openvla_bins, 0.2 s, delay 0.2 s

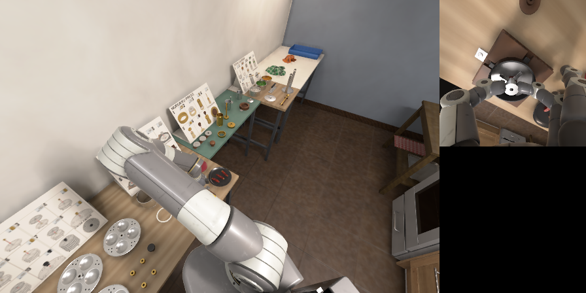R -121 268 1010, 1 67 74, 1 -74 67, 17, tips 0 -23 157, 30 98 176, 0 17 159, -30 95 176. Base. Camera 975, 0 -67 -74

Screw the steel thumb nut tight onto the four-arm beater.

128 128 128 128 128 128 4 128 128 128 128 128 128 128 128 128 128 128 128 128 128 128
